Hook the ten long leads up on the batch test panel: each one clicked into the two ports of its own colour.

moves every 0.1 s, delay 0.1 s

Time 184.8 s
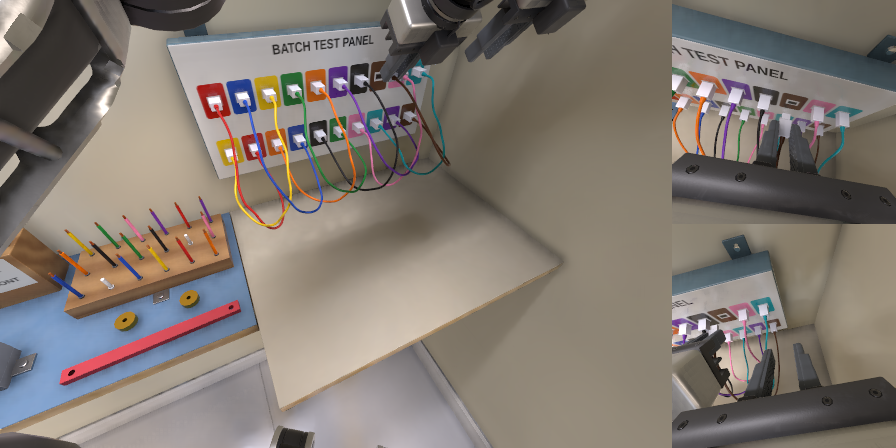C546 R556527368476577559592499539026e601502273 L523535370474575561592500540015e476495299 E509546

R508503503 L501506505
hold
R500499500
hold
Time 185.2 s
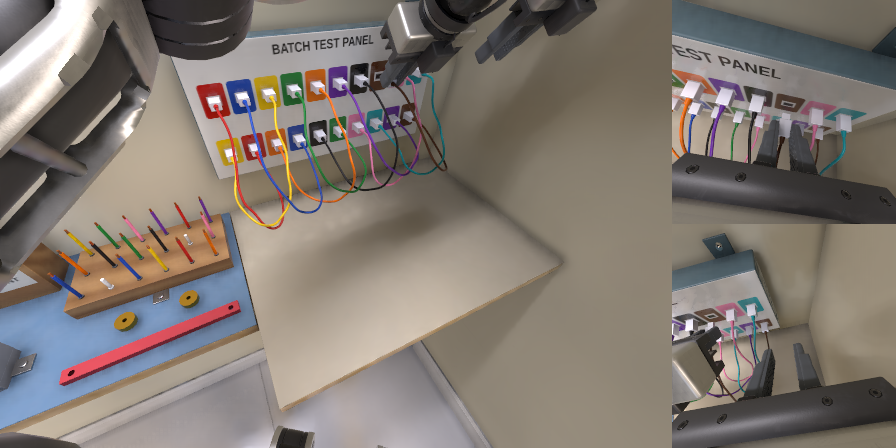C546 R560528369477578558592498539026e601503273 L523538373473574561591500540015e478498299 E509546

L500500501
L498500505
L496500508
L496500509
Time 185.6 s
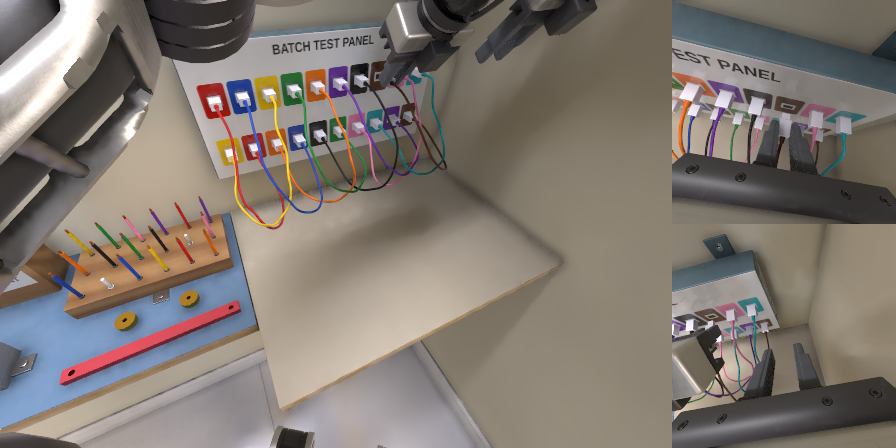C546 R560527369477578558592498539026e601503274 L522538374473574561591500541015e478499299 E509546

L496500509
L496500509
L494500511
L493500515
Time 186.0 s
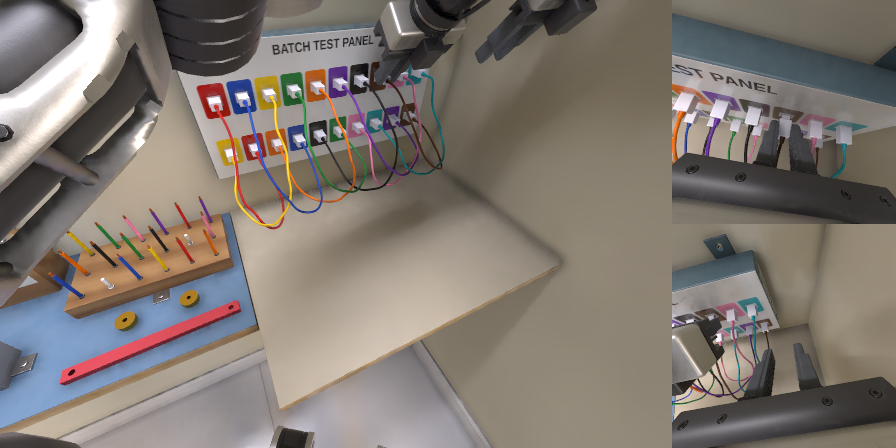C546 R560527369477578559592498539026e601503274 L521538377473575560592501540015e479501300 E509546

L491500517
hold
L493500513
hold
L493500512
L496500506
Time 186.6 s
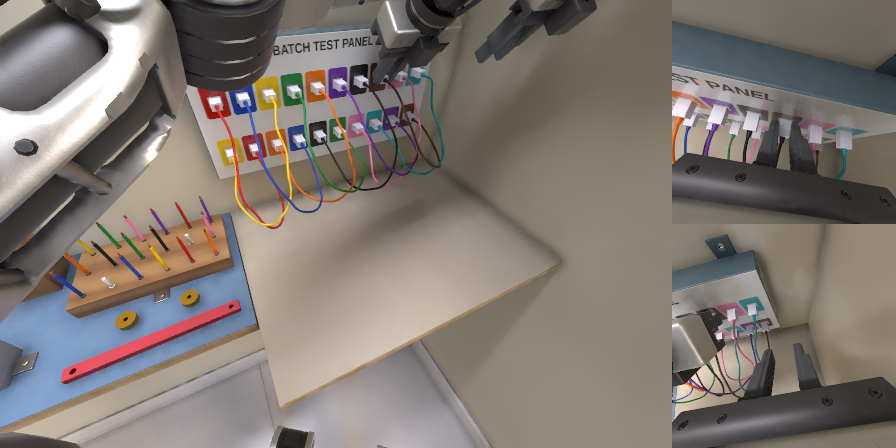C546 R560527369477578559592498539026e601503274 L521538379473576559592501540015e480503301 E509546

L499500500
L500500498
hold
hold
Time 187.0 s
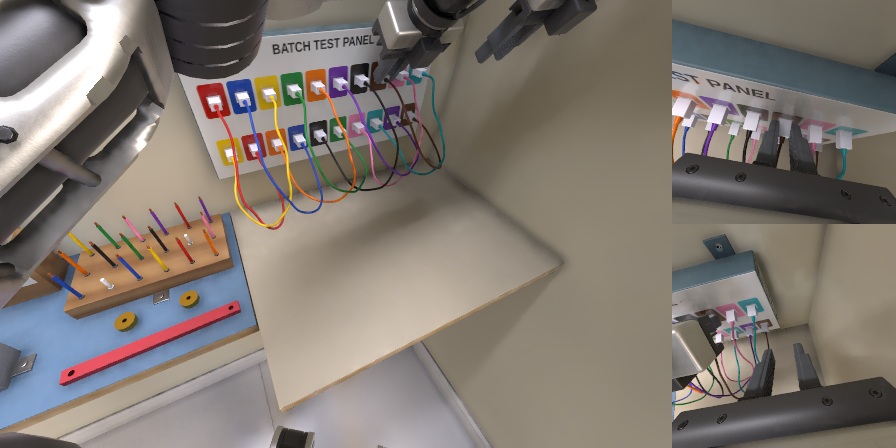C546 R560528369477578558592498539026e601503273 L521538378473574561592500540015e479501300 E509546

L499499498500500500511
hold
L500499499
hold
